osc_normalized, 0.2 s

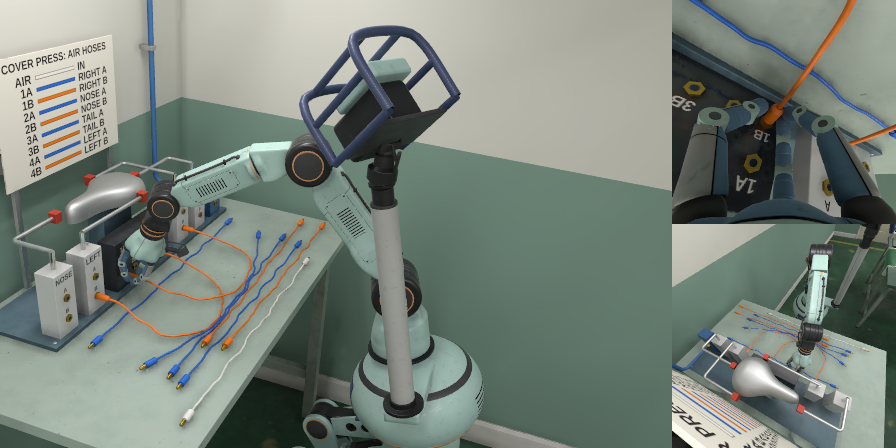R 606 139 58, 39 1 -92, -3 100 0, 13, tips 0 -29 147, 6 3 148, -7 3 148. Base. Camera -206 1296 919, 23 -87 -44, -95 -30 10

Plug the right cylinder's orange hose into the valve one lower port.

[-0.058, -0.010, -0.007, -0.004, -0.088, 0.104, 1.00, 0.000, 0.027, -0.001, 0.000, 0.000, 0.000, 0.000, 0.000, 0.000, 0.000, 0.000, 0.000]
